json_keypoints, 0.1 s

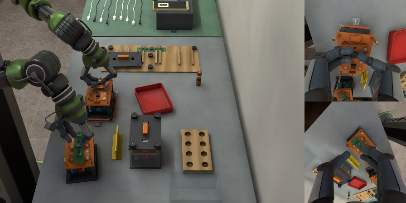R 338 -221 172, 0 0 -100, -94 34 0, 23, tips 0 -20 145, 12 19 147, -12 20 147. L 301 108 91, 2 1 -100, 98 17 2, 9, tips 0 13 129, 12 -12 130, -12 -13 131. Base. Camera 685 -898 1004, -14 71 -69, 98 19 0
{"right": {"points": [338.0, -221.3, 292.3, 357.8, -228.1, 172.2, 317.8, -213.6, 172.3], "thumb": [0.0, -20.3, 145.2], "index": [11.5, 19.1, 146.7], "middle": [-11.5, 19.5, 146.9]}, "left": {"points": [298.4, 107.3, 211.1, 314.9, 110.6, 91.4, 286.4, 105.6, 90.8], "thumb": [0.0, 13.3, 128.9], "index": [11.5, -12.4, 130.5], "middle": [-11.5, -12.8, 130.5]}, "base": [0.0, 0.0, 0.000]}

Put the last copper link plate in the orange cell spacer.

{"right": {"points": [338.2, -221.4, 292.2, 358.2, -228.3, 172.1, 317.7, -213.6, 172.3], "thumb": [0.0, -20.4, 145.1], "index": [11.5, 19.8, 146.7], "middle": [-11.5, 20.3, 146.9]}, "left": {"points": [300.1, 108.1, 209.3, 313.3, 110.6, 89.4, 288.3, 106.6, 89.3], "thumb": [0.0, 12.2, 128.7], "index": [11.5, -11.4, 130.3], "middle": [-11.5, -11.7, 130.2]}, "base": [0.0, 0.1, 0.000]}
